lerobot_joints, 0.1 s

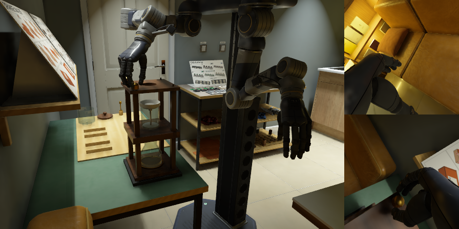R joints 3 94 -93 81 62 -70 64, 523 104 389, 0 -1 -100, 93 35 -1, 33, tips 15 23 124, 24 70 125, 6 71 125, -10 40 62, -21 39 56. L joints 87 -6 -10 123 17 -85 -28, 223 481 236, 0 0 -100, -70 -72 0, 96, tips 15 12 123, 21 -106 124, 4 -106 125, -13 -107 122, -28 -104 102. Torso joints 765. Base. Camera 853 857 547, -51 -80 -32, -85 53 0
{"right_j1.pos": 3.2, "right_j2.pos": 94.4, "right_j3.pos": -92.5, "right_j4.pos": 81.4, "right_j5.pos": 62.1, "right_j6.pos": -69.9, "right_j7.pos": 63.5, "right_grip.pos": 34, "right_thumb_x.pos": 14.6, "right_thumb_y.pos": 22.8, "right_thumb_z.pos": 123.9, "right_index_x.pos": 23.8, "right_index_y.pos": 70.4, "right_index_z.pos": 124.9, "right_middle_x.pos": 6.4, "right_middle_y.pos": 70.8, "right_middle_z.pos": 125.4, "right_ring_x.pos": -9.8, "right_ring_y.pos": 39.6, "right_ring_z.pos": 62.4, "right_little_x.pos": -21.3, "right_little_y.pos": 38.6, "right_little_z.pos": 56.4, "left_j1.pos": 86.7, "left_j2.pos": -6.2, "left_j3.pos": -10.4, "left_j4.pos": 123.3, "left_j5.pos": 17.0, "left_j6.pos": -84.6, "left_j7.pos": -27.5, "left_grip.pos": 100, "left_thumb_x.pos": 15.0, "left_thumb_y.pos": 12.0, "left_thumb_z.pos": 123.1, "left_index_x.pos": 21.1, "left_index_y.pos": -105.7, "left_index_z.pos": 124.2, "left_middle_x.pos": 4.0, "left_middle_y.pos": -106.2, "left_middle_z.pos": 125.3, "left_ring_x.pos": -12.6, "left_ring_y.pos": -106.9, "left_ring_z.pos": 121.5, "left_little_x.pos": -28.2, "left_little_y.pos": -104.4, "left_little_z.pos": 102.2, "t1.pos": 764.8, "forward.pos": 0.0, "left.pos": 0.0, "turn_left.pos": 0.0}

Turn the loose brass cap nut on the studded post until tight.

{"right_j1.pos": 8.9, "right_j2.pos": 91.8, "right_j3.pos": -90.9, "right_j4.pos": 80.5, "right_j5.pos": 72.2, "right_j6.pos": -57.2, "right_j7.pos": 33.6, "right_grip.pos": 35, "right_thumb_x.pos": 14.8, "right_thumb_y.pos": 23.4, "right_thumb_z.pos": 124.2, "right_index_x.pos": 23.8, "right_index_y.pos": 70.5, "right_index_z.pos": 124.9, "right_middle_x.pos": 6.5, "right_middle_y.pos": 70.5, "right_middle_z.pos": 125.4, "right_ring_x.pos": -9.9, "right_ring_y.pos": 39.6, "right_ring_z.pos": 64.3, "right_little_x.pos": -20.7, "right_little_y.pos": 38.0, "right_little_z.pos": 57.5, "left_j1.pos": 86.7, "left_j2.pos": -6.9, "left_j3.pos": -10.3, "left_j4.pos": 122.6, "left_j5.pos": 17.0, "left_j6.pos": -83.2, "left_j7.pos": -28.1, "left_grip.pos": 100, "left_thumb_x.pos": 15.0, "left_thumb_y.pos": 12.0, "left_thumb_z.pos": 123.1, "left_index_x.pos": 21.1, "left_index_y.pos": -105.7, "left_index_z.pos": 124.2, "left_middle_x.pos": 4.0, "left_middle_y.pos": -106.2, "left_middle_z.pos": 125.3, "left_ring_x.pos": -12.6, "left_ring_y.pos": -106.9, "left_ring_z.pos": 121.5, "left_little_x.pos": -28.2, "left_little_y.pos": -104.4, "left_little_z.pos": 102.2, "t1.pos": 770.7, "forward.pos": 0.1, "left.pos": 0.1, "turn_left.pos": 0.0}
